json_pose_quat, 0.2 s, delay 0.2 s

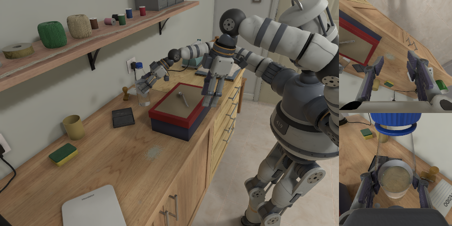R 655 -353 136, 82 22 -53, 26 -97 0, 63. L 432 76 290, 23 -7 -97, 3 100 -7, 55. Camera 620 670 652, -8 -82 -57, -99 14 -5
{"right": {"position": [0.655, -0.353, 0.136], "rotation": [0.063, -0.867, -0.113, -0.480], "gripper": 0.063}, "left": {"position": [0.432, 0.076, 0.290], "rotation": [0.115, 0.011, 0.993, -0.036], "gripper": 0.055}}

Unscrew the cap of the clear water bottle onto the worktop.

{"right": {"position": [0.653, -0.278, 0.204], "rotation": [0.070, -0.852, -0.157, -0.494], "gripper": 0.056}, "left": {"position": [0.427, 0.077, 0.290], "rotation": [0.122, 0.343, 0.931, 0.001]}}
